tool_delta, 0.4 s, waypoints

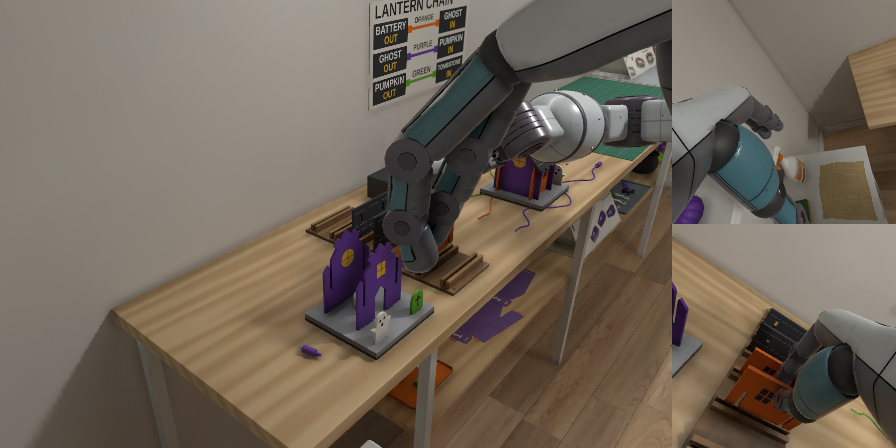R 207 539 1047, -8 99 7, -73 -11 68, 0, tips 21 48 153, 29 67 155, 5 69 154. L 113 143 241, 0 100 0, 94 0 -34, 119, tips 21 14 152, 30 -130 154, 6 -130 154. Base. Camera 667, -1 47 88, 100 2 0

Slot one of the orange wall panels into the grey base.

R526509427500502479500t502518493i500487495m501495498 L500500500 B500500500
